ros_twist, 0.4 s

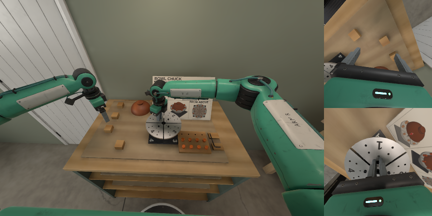R 596 38 113, 0 1 -100, 86 -51 -1, 9. L 545 342 186, -1 0 -100, 70 71 0, 104. Base. Camera 140 5 603, 75 3 -66, 3 -100 0

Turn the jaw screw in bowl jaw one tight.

right_twist: {linear: {x: 0.001, y: 0.000, z: 0.000}, angular: {x: 0.01, y: 0.01, z: -2.08}}
right_gripper: {position: 0.000}
left_twist: {linear: {x: 0.000, y: 0.000, z: 0.000}, angular: {x: 0.00, y: 0.00, z: 0.00}}
left_gripper: {position: 0.104}
cmd_vel: {linear: {x: 0.000, y: 0.000}, angular: {z: 0.000}}
